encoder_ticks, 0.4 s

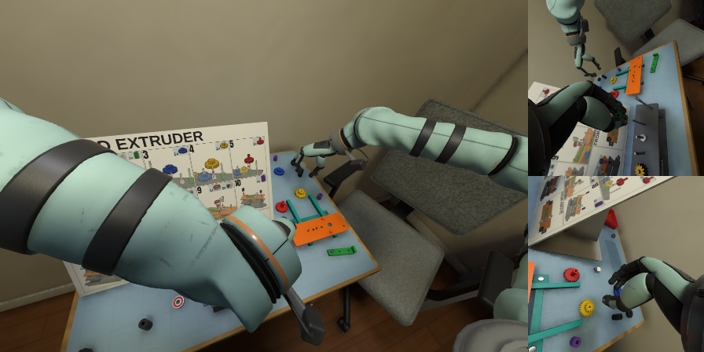R joints 78 97 -65 107 124 -52 -7, 545 -321 113, 0 0 -100, 70 71 0, 20, tips 13 23 104, 20 56 105, 5 55 105. L joints 136 26 -91 123 84 -68 110, 351 -137 142, 2 1 -100, -66 75 0, 4, tips 11 -29 104, 19 -44 105, 4 -47 105. Torso joints 119. Base. Head -21 29. Camera 237 -35 481, 63 -32 -71, -35 -93 11
2938,3148,1309,3270,3462,1456,1969,20,13,23,104,20,56,105,5,55,105,3592,2346,1008,3445,3004,1275,3295,4,11,-29,104,19,-44,105,4,-47,105,119,0,0,2048,1805,2380

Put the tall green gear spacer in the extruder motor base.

2938,3148,1309,3270,3462,1456,1968,20,13,23,104,20,56,105,5,55,105,3573,2333,995,3447,2970,1272,3315,0,14,-45,99,18,-36,103,4,-38,101,120,0,0,2048,1805,2380
